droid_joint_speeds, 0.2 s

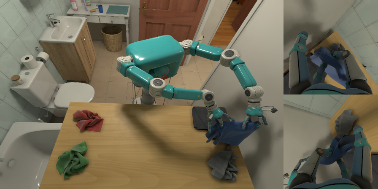R joints 102 5 -74 44 53 -56 -93, 677 112 1109, 78 21 -59, -62 35 -70, 2, tips 0 2 119, 75 0 122, 0 17 119, -77 0 122. L joints 98 50 -98 51 -76 38 7, 762 307 1107, 73 -13 -67, 64 -22 74, 2, tips 0 9 122, 76 0 122, 0 -7 117, -76 0 122. Torso joints 452. Base. Camera 745 -487 1881, -50 27 -82, 42 91 4

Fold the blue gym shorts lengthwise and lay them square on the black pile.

[-0.07, 0.04, -0.14, 0.21, -0.08, 0.05, 0.24, 1.00, 0.000, 0.000, 0.000, 0.000, 0.000, 0.000, 0.000, 0.000, 0.000, 0.000, 0.000, 0.000, 0.02, 0.17, -0.26, 0.40, -0.17, -0.32, 0.37, 1.00, 0.000, 0.000, 0.000, 0.000, 0.000, 0.000, 0.000, 0.000, 0.000, 0.000, 0.000, 0.000, -0.011, 0.000, 0.000, 0.00]
